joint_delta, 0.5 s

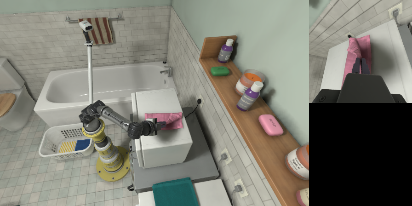R joints 41 36 -1 44 49 91 -23, 527 -224 1232, 58 50 -65, -1 -79 -61, 4. Camera 446 -668 1953, 4 64 -77, 100 -6 1

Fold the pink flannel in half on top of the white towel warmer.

R500487515528500481477502
